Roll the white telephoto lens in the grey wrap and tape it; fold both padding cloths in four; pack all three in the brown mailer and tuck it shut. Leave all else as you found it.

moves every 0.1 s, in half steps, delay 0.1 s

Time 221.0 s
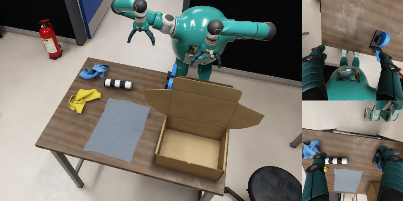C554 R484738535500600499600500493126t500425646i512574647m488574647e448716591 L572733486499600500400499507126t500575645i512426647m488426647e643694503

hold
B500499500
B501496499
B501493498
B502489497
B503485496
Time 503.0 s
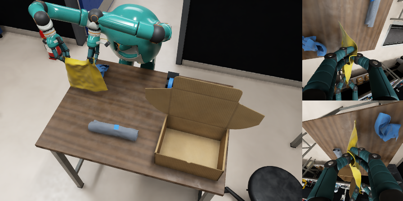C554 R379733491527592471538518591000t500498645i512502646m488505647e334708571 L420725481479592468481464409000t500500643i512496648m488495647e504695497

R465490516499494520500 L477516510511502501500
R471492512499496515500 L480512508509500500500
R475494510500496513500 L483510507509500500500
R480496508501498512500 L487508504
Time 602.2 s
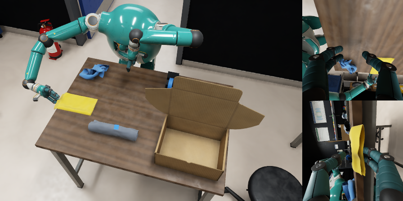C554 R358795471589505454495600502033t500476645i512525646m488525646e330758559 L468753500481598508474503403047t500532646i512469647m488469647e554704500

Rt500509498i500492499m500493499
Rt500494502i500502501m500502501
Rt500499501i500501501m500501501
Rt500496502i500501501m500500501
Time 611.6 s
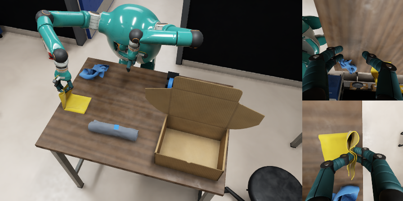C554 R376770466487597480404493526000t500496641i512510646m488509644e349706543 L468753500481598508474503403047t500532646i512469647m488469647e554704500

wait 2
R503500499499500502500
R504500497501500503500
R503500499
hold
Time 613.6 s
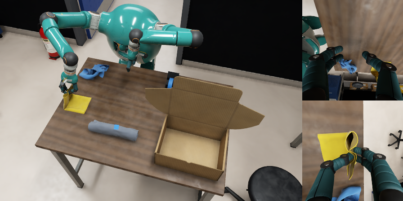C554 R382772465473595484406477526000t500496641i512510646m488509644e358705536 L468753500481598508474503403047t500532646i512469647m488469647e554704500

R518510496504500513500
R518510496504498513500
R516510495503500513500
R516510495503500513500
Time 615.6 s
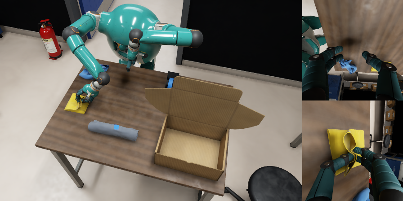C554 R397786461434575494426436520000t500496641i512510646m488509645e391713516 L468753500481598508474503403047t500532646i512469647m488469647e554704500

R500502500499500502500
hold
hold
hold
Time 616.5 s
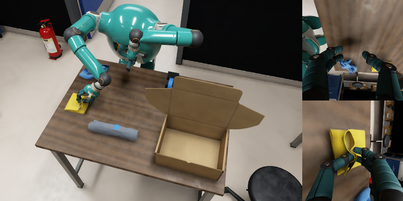C554 R398787460433574494426436520000t500496641i512510646m488509645e392714516 L468753500481598508474503403047t500532646i512469647m488469647e554704500

hold
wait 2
Rt500514493i500485493m500486494
Rt500501499i500495497m500496498
Rt500487503i500507500m500508501
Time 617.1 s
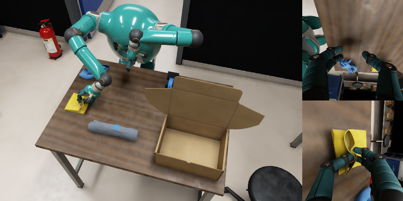C554 R398787460433574494426436520000t500496641i512510646m488509645e393714516 L468753500481598508474503403047t500532646i512469647m488469647e554704500

Rt500482504i500511501m500512502
Rt500481504i500513502m500514502
Rt500490502i500508501m500508501
hold
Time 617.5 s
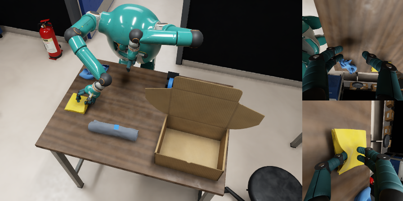C554 R398787460433574494426436520024t500479645i512520647m488520646e393714516 L468753500481598508474503403047t500532646i512469647m488469647e554704500

hold
hold
Rt500501500
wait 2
R505500498
R511498497
R515496497
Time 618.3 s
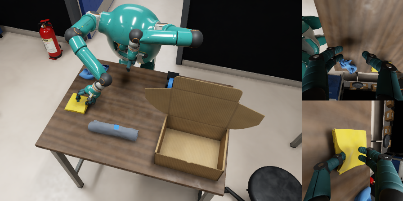C554 R399787460433574494426436520027t500478646i512522647m488522646e393714515 L468753500481598508474503403047t500532646i512469647m488469647e554704500

R520494497
R525490495501500498500
R528484494499500497500
R529474492497500492500
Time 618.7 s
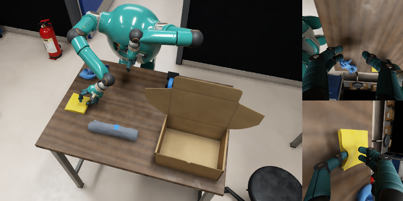C554 R404785459434575494426436520027t500478646i512522647m488522646e396714515 L468753500481598508474503403047t500532646i512469647m488469647e554704500

R529466492497500489500
R520468497496502487500
R510474498495504488500
R503478499493506487500
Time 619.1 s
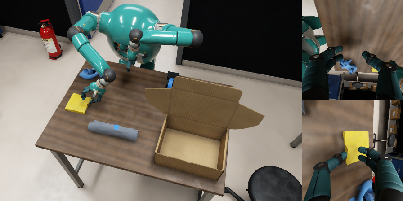C554 R409778458440580492421443523027t500478646i512522647m488522646e397712516 L468753500481598508474503403047t500532646i512469647m488469647e554704500

R500482500493508487500
R497484501493508487500
R497484501492508489500
R497486501490508488500
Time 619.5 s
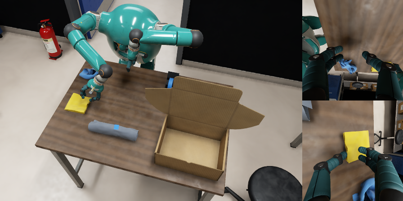C554 R409775458447585491418452530027t500478646i512522647m488522646e393709518 L468753500481598508474503403047t500532646i512469647m488469647e554704500

R497486501490508488500
R497488501493508487500
R497490501493508487500
R496492503492508489500
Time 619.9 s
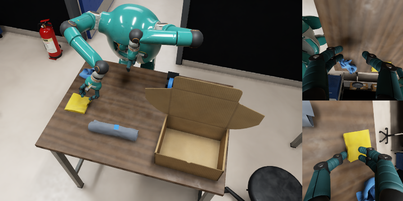C554 R409772458455588489416462538027t500478646i512522647m488522646e388706520 L468753500481598508474503403047t500532646i512469647m488469647e554704500

R496492503492508489500
R495494502494506490500
R495496502494506490500
R496498503495506493500
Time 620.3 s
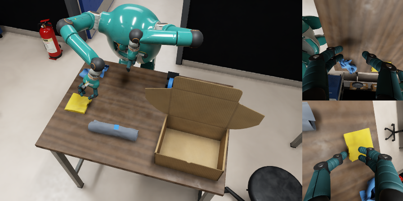C554 R408770459461591486415470544027t500478646i512522647m488522646e383705522 L468753500481598508474503403047t500532646i512469647m488469647e554704500

R496500503496504494500
R497500501497502496500
R497500501497502496500
hold
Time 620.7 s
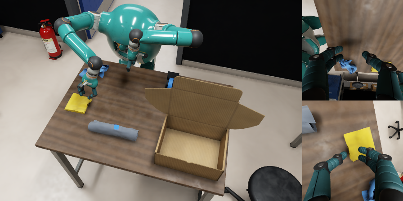C554 R407770459464592484415475547027t500478646i512522647m488522646e380704523 L468753500481598508474503403047t500532646i512469647m488469647e554704500

hold
hold
R498500499498502499500
R496500500497506496500
R493500501496510495500
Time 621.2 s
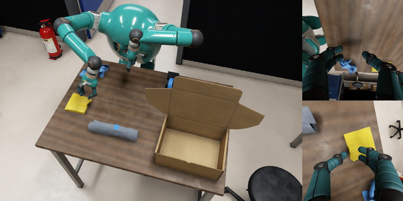C554 R407770459465592484415477548027t500478646i512522647m488522646e379704524 L468753500481598508474503403047t500532646i512469647m488469647e554704500

R493502501496512495500
R493502501494514495500e492494507
R491504500491518491500
R488502501489520490500
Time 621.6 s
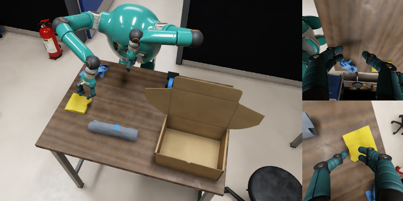C554 R406771459467593484419481555027t500478646i512522647m488522646e377704525 L468753500481598508474503403047t500532646i512469647m488469647e554704500

R486504502488522489500
R488506501489524487500
R488506501489524487500
R488506501488524489500
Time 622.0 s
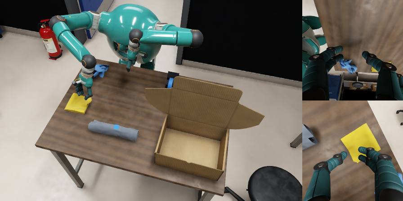C554 R403771459472594480429493570027t500478646i512522647m488522646e373703527 L468753500481598508474503403047t500532646i512469647m488469647e554704500

R487508500488524489500
R487510500489524487500
R487508500489524487500
R488508501488526489500
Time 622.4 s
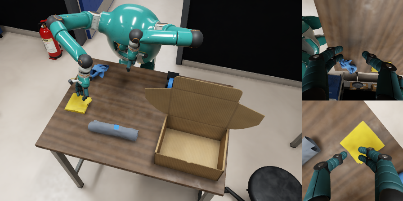C554 R401773459476594477440505580027t500478646i512522647m488522646e368704529 L468753500481598508474503403047t500532646i512469647m488469647e554704500

R489510499488524489500
R489510499489524487500
R487510500489524487500e485498512
R488510501490526488500
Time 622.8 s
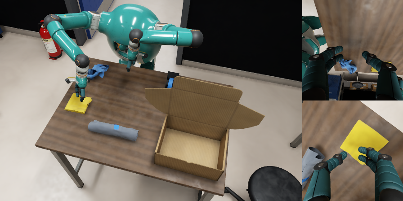C554 R399775459480594472457517589027t500478646i512522647m488522646e364705531 L468753500481598508474503403047t500532646i512469647m488469647e554704500

R489510499493526487500
R489514499493524487500
R489516499491524486500
R489516499491526486500
